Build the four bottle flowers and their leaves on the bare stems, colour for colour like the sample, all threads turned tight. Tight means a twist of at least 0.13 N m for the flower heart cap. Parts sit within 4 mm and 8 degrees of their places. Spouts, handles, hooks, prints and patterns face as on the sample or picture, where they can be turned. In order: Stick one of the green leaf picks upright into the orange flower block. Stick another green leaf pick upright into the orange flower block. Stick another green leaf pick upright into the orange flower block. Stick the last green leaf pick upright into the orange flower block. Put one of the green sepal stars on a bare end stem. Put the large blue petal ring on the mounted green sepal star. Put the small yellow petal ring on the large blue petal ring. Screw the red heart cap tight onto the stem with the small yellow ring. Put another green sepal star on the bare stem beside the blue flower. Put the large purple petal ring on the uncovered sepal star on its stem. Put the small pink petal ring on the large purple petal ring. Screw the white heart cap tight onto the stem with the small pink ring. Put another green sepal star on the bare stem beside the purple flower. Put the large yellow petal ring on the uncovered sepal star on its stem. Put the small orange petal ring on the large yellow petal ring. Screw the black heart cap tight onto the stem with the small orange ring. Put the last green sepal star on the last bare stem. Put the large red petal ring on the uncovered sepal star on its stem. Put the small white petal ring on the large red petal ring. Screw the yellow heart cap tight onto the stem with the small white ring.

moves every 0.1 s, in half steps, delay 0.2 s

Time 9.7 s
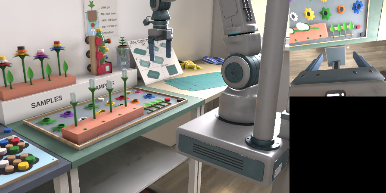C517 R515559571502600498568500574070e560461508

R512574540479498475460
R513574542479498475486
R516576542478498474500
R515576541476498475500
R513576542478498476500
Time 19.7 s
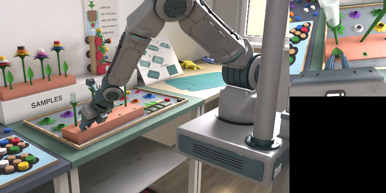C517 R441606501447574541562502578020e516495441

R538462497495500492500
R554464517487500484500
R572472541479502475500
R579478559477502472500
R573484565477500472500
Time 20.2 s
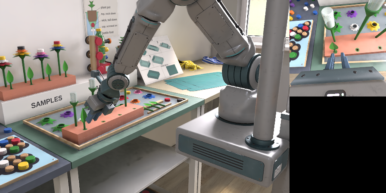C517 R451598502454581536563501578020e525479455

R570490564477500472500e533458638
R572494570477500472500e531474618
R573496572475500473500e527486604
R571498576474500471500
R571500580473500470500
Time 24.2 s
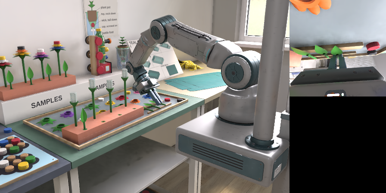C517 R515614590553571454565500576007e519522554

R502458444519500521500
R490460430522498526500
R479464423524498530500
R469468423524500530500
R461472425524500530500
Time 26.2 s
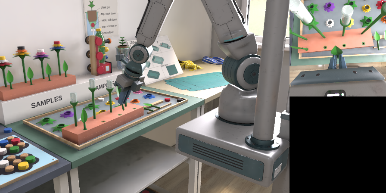C517 R470592523460586532563500578007e533468476

R430520488522500526500
R452524496516498518500
R478524500508500509500
R495520503502500503500
R498514501
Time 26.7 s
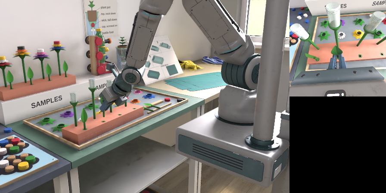C517 R455597519445571544563500578007e519482456

R500506500
R502504499
hold
hold
hold
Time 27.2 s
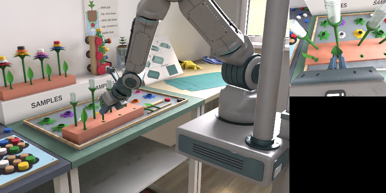C517 R455599519445571544562500578007e518484456

R499502503
R499506506
hold
hold
hold
R499500503495500492500
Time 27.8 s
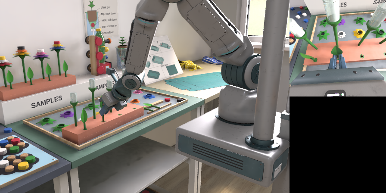C517 R455600520445571544562500578007e517484457

R499500503489500483500
R499498503488500482500
R500496500489500483500
R500498500492500488500
hold
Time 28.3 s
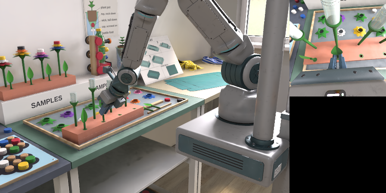C517 R455600520453579539562499578007e519480465

hold
hold
R500502500503500505500
R500502500508500509500
R499502498513500508500
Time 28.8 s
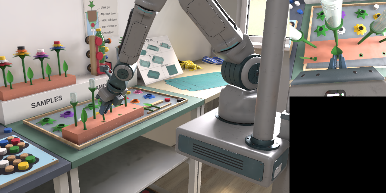C517 R455600520456581537562498578007e519480466

R499500498513500508500
hold
hold
hold
hold
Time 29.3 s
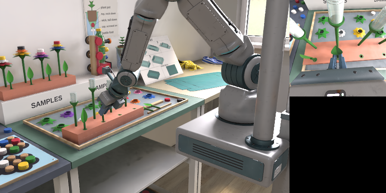C517 R455600520450575544562496578007e517484458

hold
R501500502501500504500
R501500502504500509500
R503500501505500511500
R502498499504500509500
R501498502502500506500
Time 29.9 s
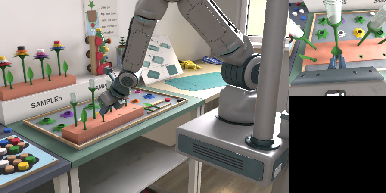C517 R455600520447572545563498578007e517485456

R501500502
R500502500
hold
hold
hold
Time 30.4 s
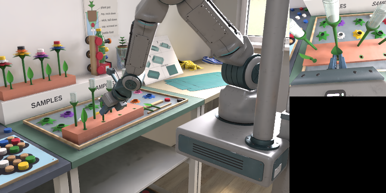C517 R455600520444570546563499578007e516486455

hold
R501502497
R499504496
R499506498
R500508500
R501508502
R500508500
R500510500
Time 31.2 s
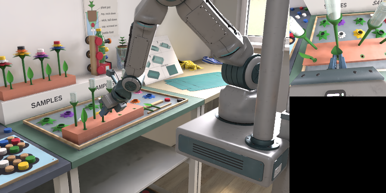C517 R455602520444570546563499578007e515487454

R500510500
R500508500
R500508500
R500508500
R500510500
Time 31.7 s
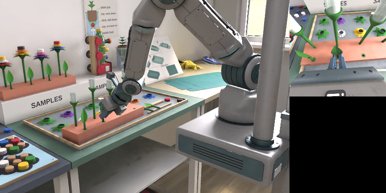C517 R455604520444570546563499578007e513489454

R500510500
R500506500
hold
hold
R500500500500500500513
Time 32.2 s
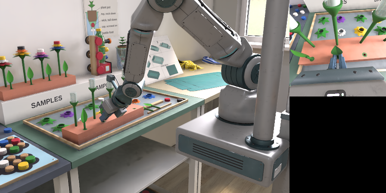C517 R455606520445570546563499578007e512490454

hold
hold
R507494496
R517482489
R526474488496500498500
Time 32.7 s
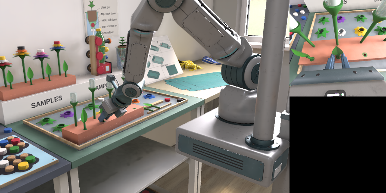C517 R455606520445570546563499578020e512490454

R532472494493500493500
R539472508489500486500
R550474525481502479500
R555478536478502474500
R554482539477500472500
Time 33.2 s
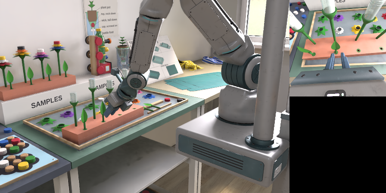C517 R464599519450577541563499578020e523477464

R551486538478500474500
R545490540480500477500
R542492539481500479500
R543494541480500477500e534490585
R548496545476502475500e526498574
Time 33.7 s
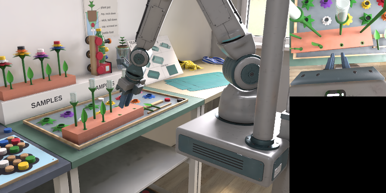C517 R477595530471592524563500578020e536467493

R551498548475502473500e516506568
R551500553475502473500e506512561
R550502555475502473500
R549504557476500470500
R547506558476500470500
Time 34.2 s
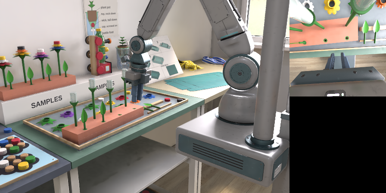C517 R491595543494600504564501577020e540468511

R547508558477502472500
R545510559477502472500
R541512559477502472500
R537516560477500472500
R533518562477500472500
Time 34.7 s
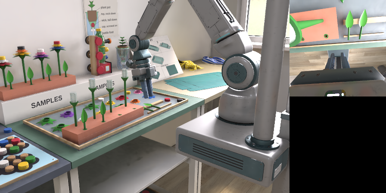C517 R503597559521596481565501576020e533479528

R527522564477502472500
R521528565477502472500
R508532559477500472500
R493534552478500474500
R488534536485500481500
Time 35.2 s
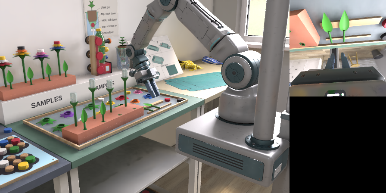C517 R511603577545581461566500576020e523503546

R493530519492500491500
R498518504
R498510501
R498506501
hold
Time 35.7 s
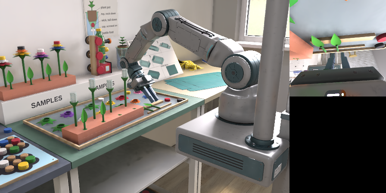C517 R509610583553570453566501575020e519518552

hold
hold
hold
R501514497
R501528497502500499500
R500530500
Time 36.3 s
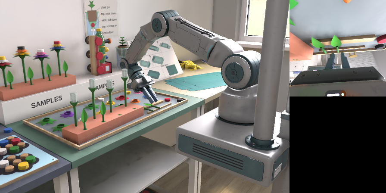C517 R509611583553571453566500576020e519519553

R501524502
R500514500
R500504500
hold
R500498500500500500486
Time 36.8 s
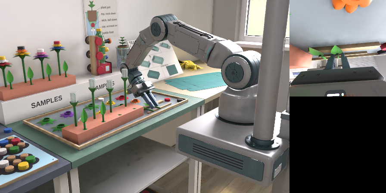C517 R509617583554571454566500575020e518523553

hold
hold
hold
R502498499500500500497
R502484499500500500504
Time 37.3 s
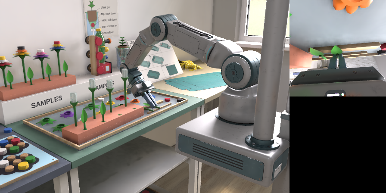C517 R508617583554571454566500576007e518523553

R502468496501500502500
R507462488505500508500
R512462478513500516500
R513462465520500523500
R510464453523498528500
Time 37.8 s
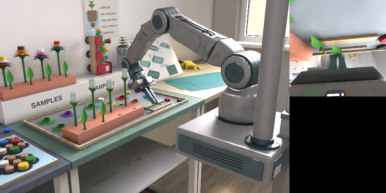C517 R510610580549576457566500576007e521510550

R501466447524498530500
R491468446524500530500
R481470445523500528500
R477472446523500528500
R473476448524500530500
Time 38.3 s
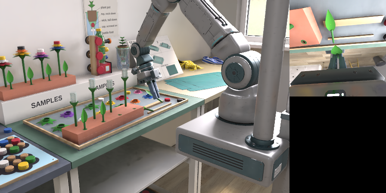C517 R509601567526594477565501576007e533482532

R470478450524500530500
R464480452526498529500
R461482451526498529500
R459484452524500530500
R457486456524500530500
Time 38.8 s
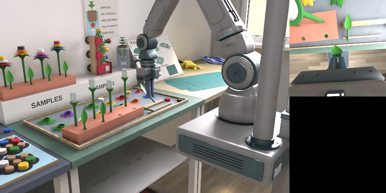C517 R500595553499600501564500577007e543468515

R454488458524498530500
R453492461523498528500
R453496468522500526500
R453498471521500525500
R450502475522500526500
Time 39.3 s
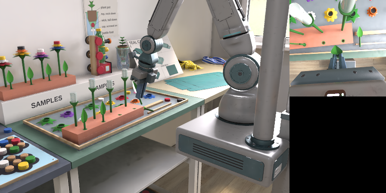C517 R487592541470592524563501577007e545464501

R445506481523500528500
R443514489524498530500
R445520500526498529500
R458522506520500523500
R476522504511500514500
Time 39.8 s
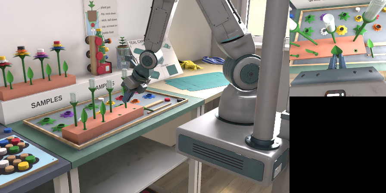C517 R473594537450576540563500578007e528470485

R489520502
R496516501
R500510500
R500504500
R500502500
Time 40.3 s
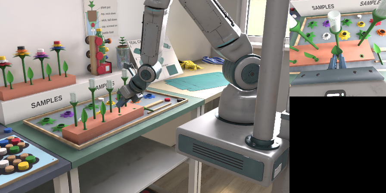C517 R470599538445571544563500578007e520476484

hold
hold
hold
R501502502496500498500
R501502504494500494500
R501502504494500494500
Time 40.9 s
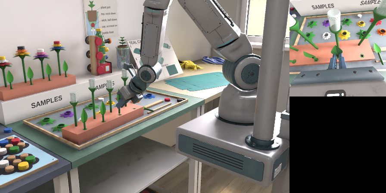C517 R470600538445571544563500578007e520476485

hold
hold
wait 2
R501502502
hold
R501504502
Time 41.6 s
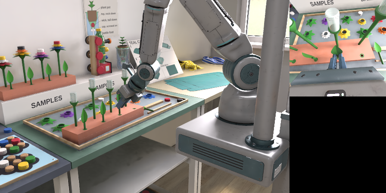C517 R470600538447574541563501578007e521475487

R500506500
R500508500
R500508500
R500510500
R500510500
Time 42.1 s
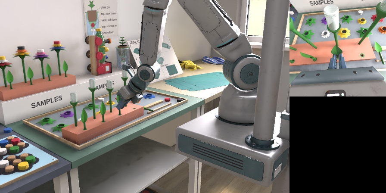C517 R470602539447574541563501578007e519477487

R500508500
R500508500
R500508500
R500510500
R500510500
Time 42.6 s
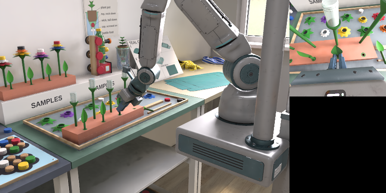C517 R470604539447574541563501578007e517479487

R500508500
R500506500
hold
hold
hold
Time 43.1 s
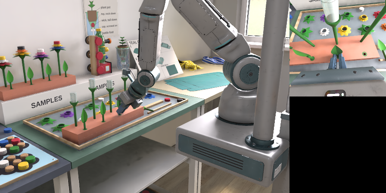C517 R470606538447574541563501578007e515480488

R501500502500500500513
hold
R500500500
hold
R505492497
R515480490
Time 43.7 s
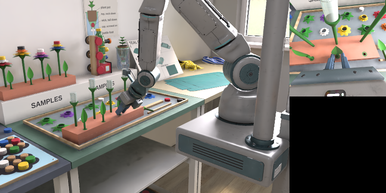C517 R470606539447574541563501578020e515480488

R523472485497500499500
R528470484493500493500
R535472487486498485500
R542474492479496478500
R543480500476498478500
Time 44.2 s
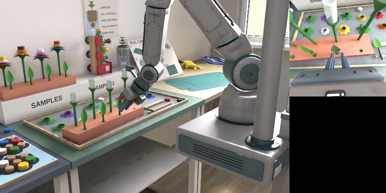C517 R475600535450578538562502578020e526472488

R538486507480498480500
R531490511484498482500
R529490512485498484500
R529492515485498484500
R528494518483498485500
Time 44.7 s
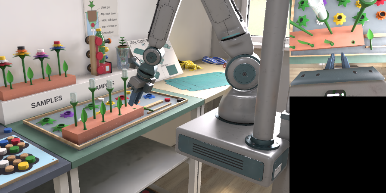C517 R485596536465591522561505579020e543465503

R526496519483498485500
R531498525481498481500
R535498532475498476500e519514555
R538500540471498474500
R537504543471498474500
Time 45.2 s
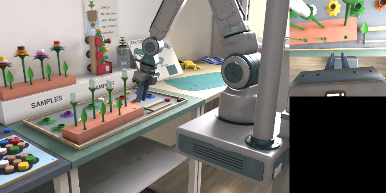C517 R495595543484599503561508579020e552466519

R534506545474498474500
R531508547475496473500
R527512549473496473500
R523516550473498473500
R517518551473498473500
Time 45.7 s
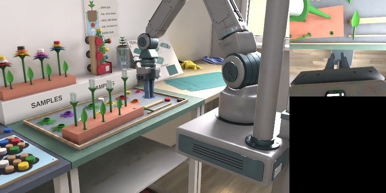C517 R503596554506598480561512578020e550476536

R511520550474496471500
R500526548475496473500
R491530544474498474500
R481530536474498474500
R473532527475496473500
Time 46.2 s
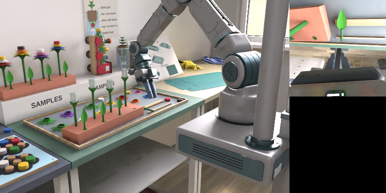C517 R505602568531585456563516576020e539498554

R475530516482496480500
R487528509492498491500
R498518504498500497500
R500510500
R498506501
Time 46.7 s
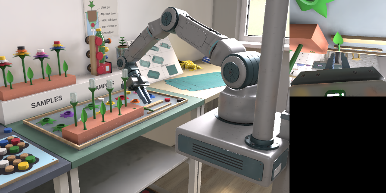C517 R500610574545570444564518575020e529519560

hold
hold
R500500500
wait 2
R501514497
R501526497
